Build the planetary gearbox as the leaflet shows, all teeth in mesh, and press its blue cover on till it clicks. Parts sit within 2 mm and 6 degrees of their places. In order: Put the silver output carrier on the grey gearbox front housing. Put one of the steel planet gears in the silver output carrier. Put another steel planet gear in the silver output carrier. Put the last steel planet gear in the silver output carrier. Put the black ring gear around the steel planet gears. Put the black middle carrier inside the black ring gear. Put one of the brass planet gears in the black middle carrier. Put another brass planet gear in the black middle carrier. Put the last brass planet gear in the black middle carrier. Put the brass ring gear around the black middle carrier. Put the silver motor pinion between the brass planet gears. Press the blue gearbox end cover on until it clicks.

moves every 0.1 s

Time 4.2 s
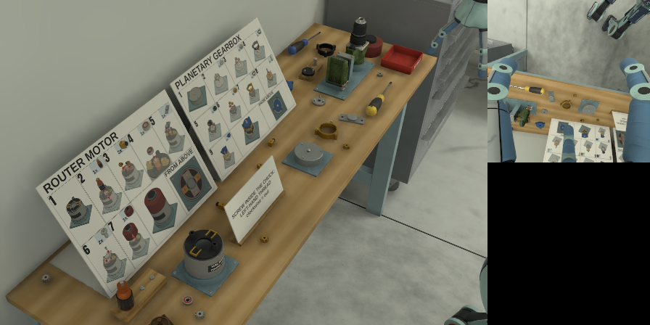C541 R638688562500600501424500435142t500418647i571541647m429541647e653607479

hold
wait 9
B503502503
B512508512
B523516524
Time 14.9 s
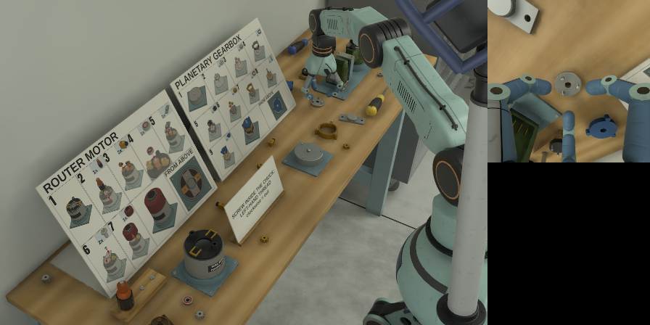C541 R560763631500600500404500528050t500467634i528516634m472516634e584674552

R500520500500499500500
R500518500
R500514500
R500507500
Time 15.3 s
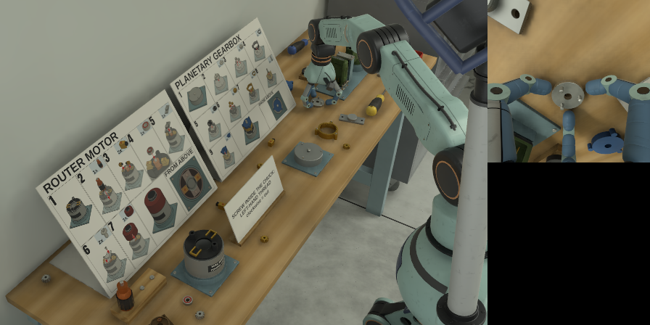C541 R560771631500600500404500527050t500467634i528516634m472516634e584679553

hold
hold
Rt500506499i496498499m504498499
hold
Rt500504499
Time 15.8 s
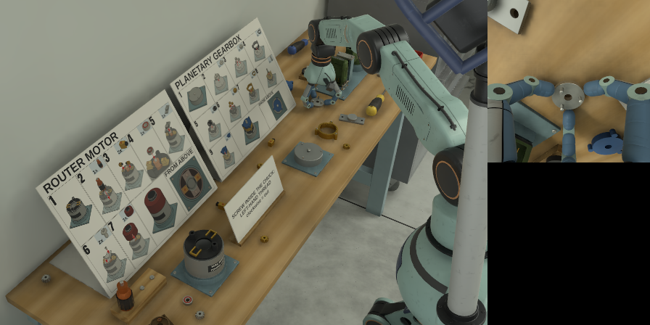C541 R560771631500600500404500527042t500472633i526515633m475515633e584679553

Rt500496500i495497499m505497499
Ri495497499
Ri495497500m500499500
Rt500501499i497499498m503498498
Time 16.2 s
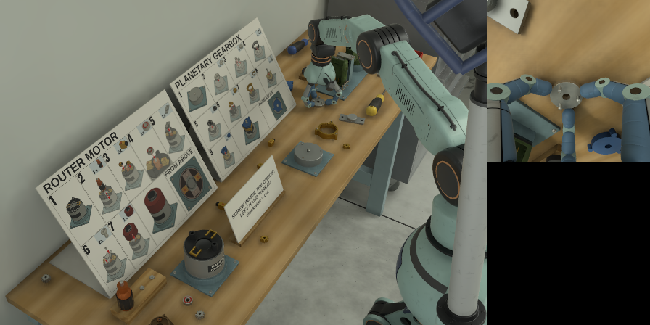C541 R560771631500600500404500527040t500467633i521512633m477513633e584679553

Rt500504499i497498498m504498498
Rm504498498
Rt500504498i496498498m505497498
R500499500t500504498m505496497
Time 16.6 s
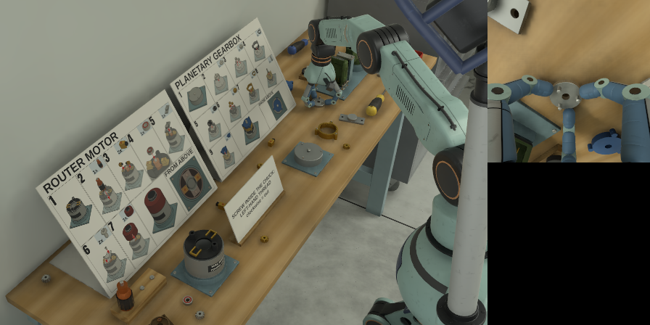C541 R560771631500600500404500527038t500469632i521512632m478513632e584679553

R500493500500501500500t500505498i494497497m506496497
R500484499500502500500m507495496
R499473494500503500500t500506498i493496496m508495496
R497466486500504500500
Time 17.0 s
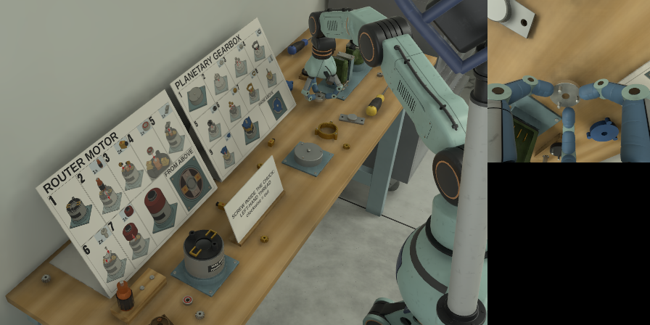C541 R560762629500600500405500531030t500473632i517510630m482510630e584673552

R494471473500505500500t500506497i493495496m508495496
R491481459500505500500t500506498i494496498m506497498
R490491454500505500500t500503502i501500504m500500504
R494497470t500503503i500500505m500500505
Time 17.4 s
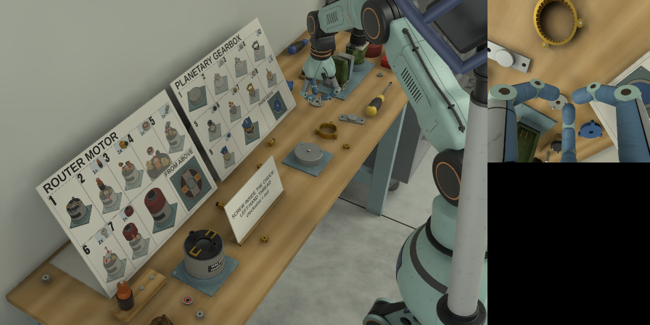C541 R556755614500600501407499537017t500478630i512507629m487507629e581653541

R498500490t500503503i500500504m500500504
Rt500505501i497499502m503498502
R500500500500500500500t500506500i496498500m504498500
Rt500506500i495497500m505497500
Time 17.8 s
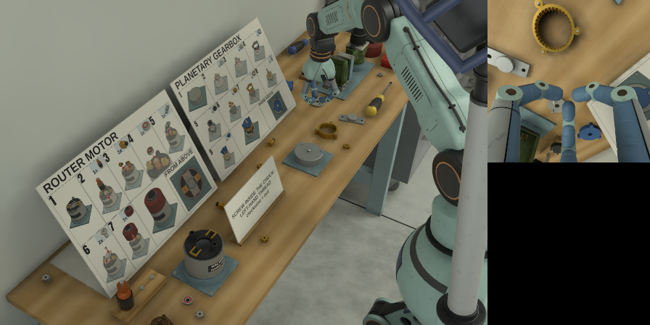C541 R556755612500600501407499538011t500484633i511506633m489506633e581651540

R500500500t500505500i495497500m505497500
Rt500505500i496497500m505497500
Rt500505500i495497500m505497500
R500498501t500493500i509506500m491505500
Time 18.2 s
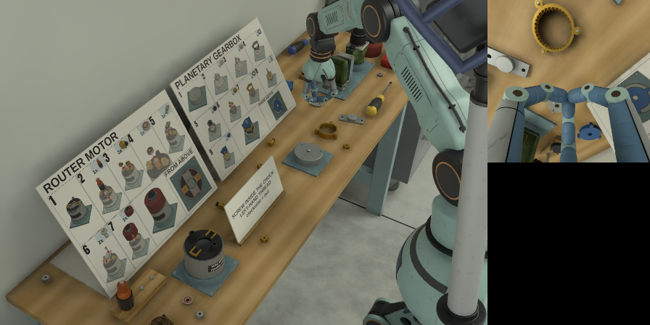C541 R556755612500600501407499538001t500490633i507503634m493503634e581651540

R501494503501502500500t500480500i520512499m480512499
R503493510502504500500t500479501i521513500m479513500
R505499523503507500500
R507507534504510500500i507504501
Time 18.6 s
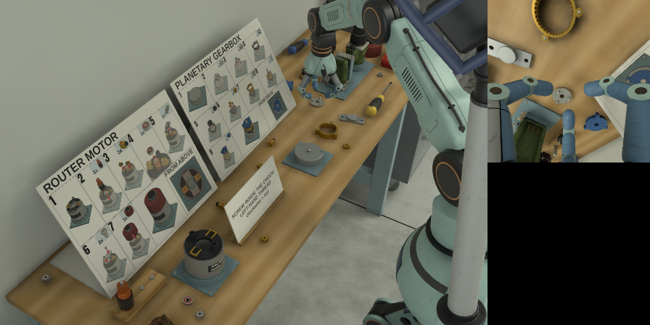C541 R557754619500600504411498545047t500468634i527516633m473516634e582653542

R507511538504510500500t500498500
R507512534505509501500
R504513521504507501500
R502512508503504500500
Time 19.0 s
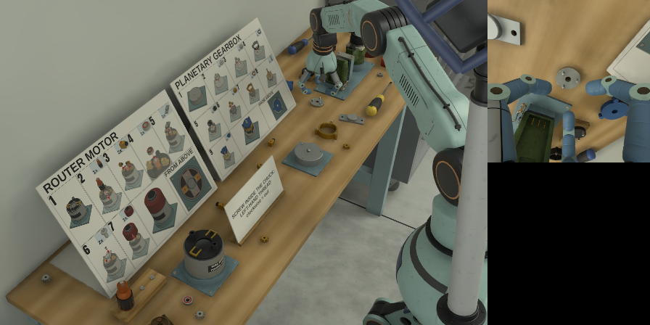C541 R560759631500600509417495555050t500467634i528516634m471517634e583664548

R501507502
hold
R500500500
hold
R500502500
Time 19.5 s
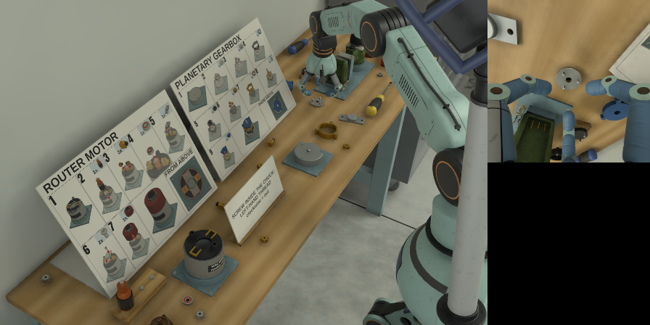C541 R560760631500599511417494556050t500467634i528516634m471517634e583665548

R500507500
R500513500
R499519500
R499520500
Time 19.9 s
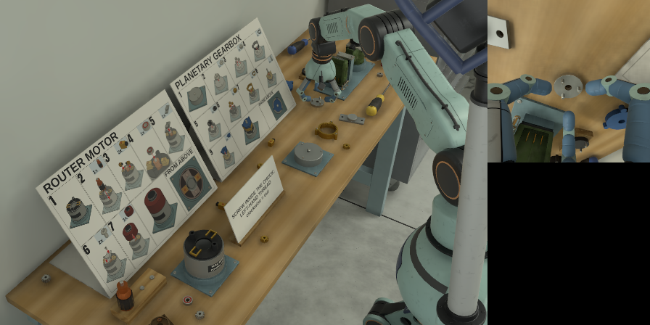C541 R560767631500599510417495556050t500467634i528516634m471517634e583668549

R500517500
R500513500
R500506500
hold
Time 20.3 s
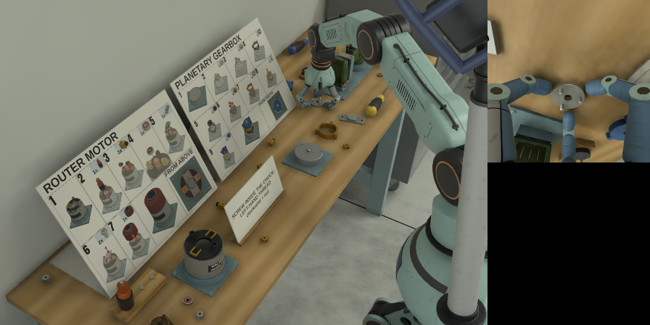C541 R560771631500599510417494556050t500467634i528516634m471517634e583671550

hold
R500501501494500500500
R500502501489500500500
R500502501492500500500
